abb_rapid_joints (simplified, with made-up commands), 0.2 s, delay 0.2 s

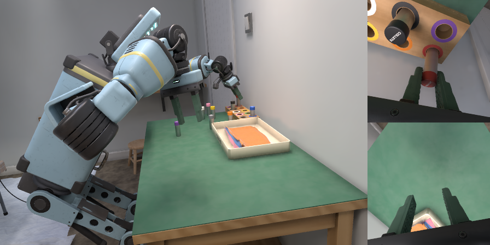R joints 144 79 -72 121 104 -115 -17, 398 -407 986, 14 -7 -99, -87 47 -16, 45. L joints 134 35 -93 71 -104 74 -135, 738 278 882, 47 6 -88, -13 99 0, 22. Torso joints 264. Base. Camera 331 -1109 1178, 7 96 -27, 99 -10 -11
T_ROB_R: MoveAbsJ [143.6,79.0,-71.9,121.0,103.6,-115.3,-17.5], v10, fine, tool0;
T_ROB_R: g_MoveTo 44.8;
T_ROB_L: MoveAbsJ [134.0,35.1,-92.8,70.7,-104.1,73.6,-134.8], v10, fine, tool0;
T_ROB_L: g_MoveTo 21.6;
Set_torso [264.1];
Set_base [0.0,0.0,0.0];

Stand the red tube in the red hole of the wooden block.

T_ROB_L: MoveAbsJ [133.0,35.3,-93.1,71.1,-104.7,72.7,-134.4], v30, fine, tool0;
T_ROB_L: g_MoveTo 17.8;
